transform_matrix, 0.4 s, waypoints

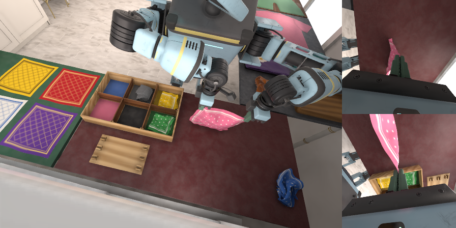R 379 54 236, -3 1 -100, 100 -1 -3, 2. L 380 263 226, -3 0 -100, 100 1 -3, 2. Base. Camera 785 -43 793, -51 -4 -86, -22 97 9
right matrix: 0.008 1.000 -0.028 0.379 1.000 -0.008 0.010 0.054 0.009 -0.028 -1.000 0.236; gripper: 0.002
left matrix: -0.012 0.999 -0.032 0.380 1.000 0.012 -0.002 0.263 -0.002 -0.032 -0.999 0.226; gripper: 0.002
base: 0.000 0.000 0.000

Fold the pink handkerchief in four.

right matrix: 0.009 0.998 -0.055 0.422 1.000 -0.008 0.015 0.053 0.015 -0.055 -0.998 0.188; gripper: 0.000
left matrix: -0.012 0.998 -0.054 0.423 1.000 0.012 0.002 0.264 0.002 -0.054 -0.999 0.178; gripper: 0.003
